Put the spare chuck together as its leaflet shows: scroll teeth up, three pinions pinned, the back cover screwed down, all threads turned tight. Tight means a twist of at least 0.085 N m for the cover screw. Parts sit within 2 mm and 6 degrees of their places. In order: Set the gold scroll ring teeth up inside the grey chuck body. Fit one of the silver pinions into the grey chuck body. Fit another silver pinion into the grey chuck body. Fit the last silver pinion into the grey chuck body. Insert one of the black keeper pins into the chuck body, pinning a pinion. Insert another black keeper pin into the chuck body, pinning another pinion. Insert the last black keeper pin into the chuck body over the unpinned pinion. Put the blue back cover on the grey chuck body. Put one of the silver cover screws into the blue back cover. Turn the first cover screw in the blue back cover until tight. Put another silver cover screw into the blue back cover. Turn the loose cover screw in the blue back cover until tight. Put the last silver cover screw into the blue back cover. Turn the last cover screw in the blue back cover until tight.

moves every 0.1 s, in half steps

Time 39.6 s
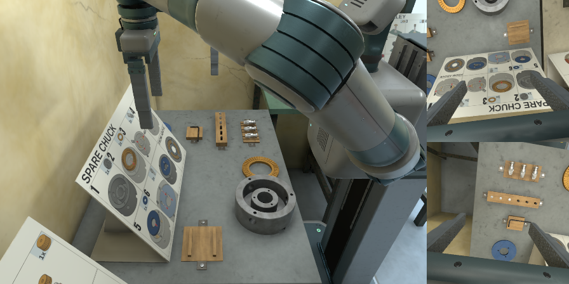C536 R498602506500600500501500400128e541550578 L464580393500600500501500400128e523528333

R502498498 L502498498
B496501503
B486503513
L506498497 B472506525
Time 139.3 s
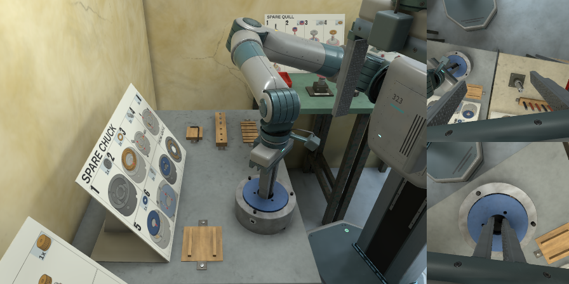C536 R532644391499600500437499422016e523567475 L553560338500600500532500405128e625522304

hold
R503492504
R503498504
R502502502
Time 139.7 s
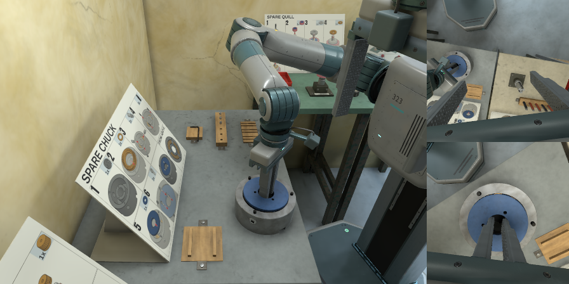C536 R532643391500600500437500422016e523566475 L553560338500600500532500405128e625522304

R502504502
hold
R502504502
hold
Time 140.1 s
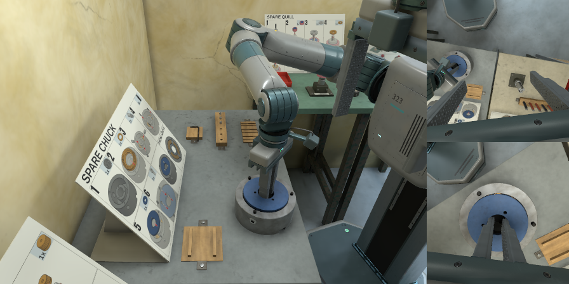C536 R532643391501600500437501422016e522567475 L553560338500600500532500405128e625522304

hold
R500498502
R500492500
R500490500
hold
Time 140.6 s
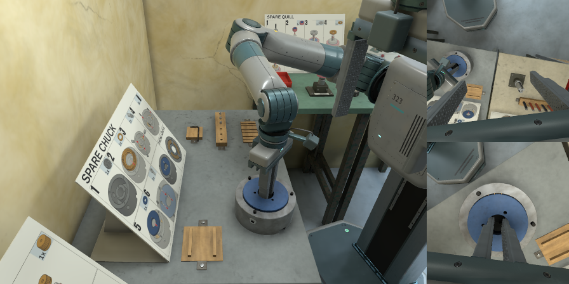C536 R532643390501600500437501422016e522567474 L553560338500600500532500405128e625522304

R502494502
R502498502
R502502502
R500504502
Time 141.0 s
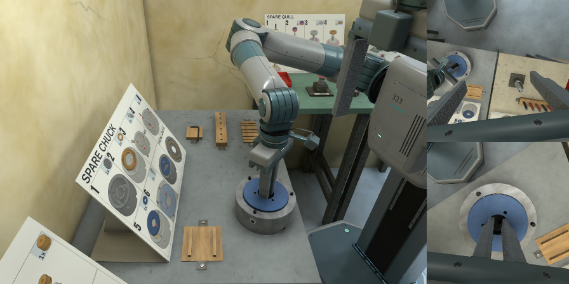C536 R532644390500600500437500422016e522567475 L553560338500600500532500405128e625522304

hold
hold
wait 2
R502498502
R502504502500502500500
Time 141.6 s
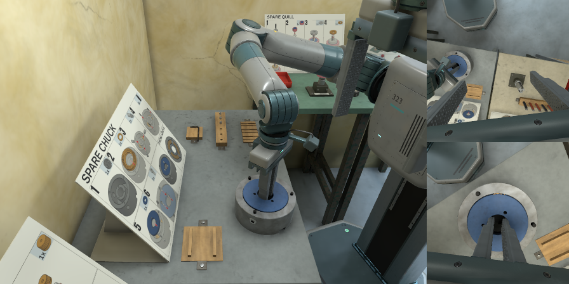C536 R532645390500600500437500422016e522567475 L553560338500600500532500405128e625522304

R502508502
R502508502
hold
R502502502500500500492
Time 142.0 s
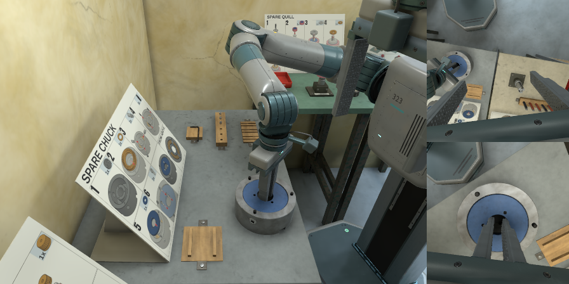C536 R532646390500600500437500423016e522568475 L553560338500600500532500405128e625522304

R502502502500500502492
R502502502500500502495
hold
hold
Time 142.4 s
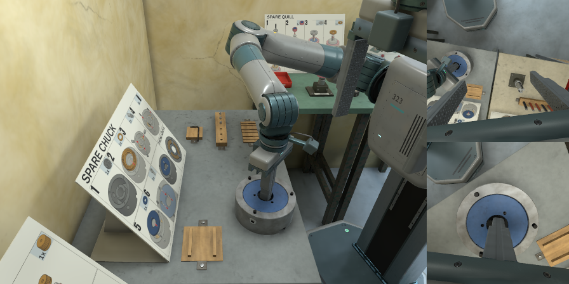C536 R532646390500600500437500423000e522568474 L553560338500600500532500405128e625522304

hold
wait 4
R501498506
hold
hold
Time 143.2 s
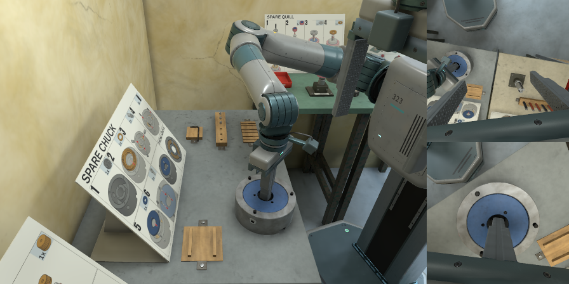C536 R532646391500600500437500423000e522568475 L553560338500600500532500405128e625522304

hold
hold
R500480502
R499464508e507478505
R494450531500492500500
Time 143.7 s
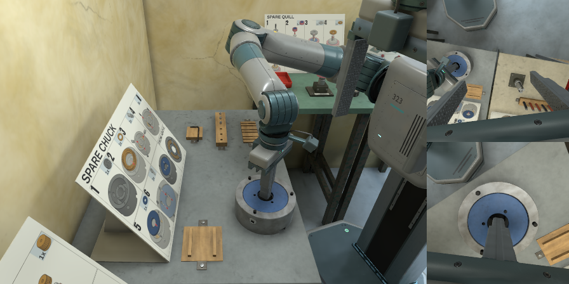C536 R531644391500600500437500422000e522567475 L553560338500600500532500405128e625522304

R487452563500482500510
R478468600500472498507
R470486630500464500500
R467500646500460500500e507524645
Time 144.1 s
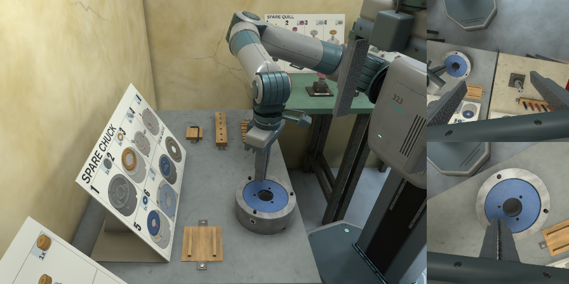C536 R528639404500600499447499415004e523565489 L553560338500600500532500405128e625522304

R465506653502458500506e515526647
R466506654502456500500e523528646
R466506654502456500500e531534643
R466506654502456500503e538536640
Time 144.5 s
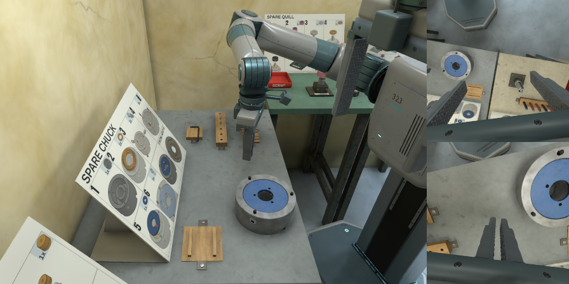C536 R522640428500600499469499405010e526570513 L553560338500600500532500405128e625522304

R465508653502456500506e546538637
R465508653502456500500e553538632
R465508653502456500500e560534625
R465506653502456500500e566534618
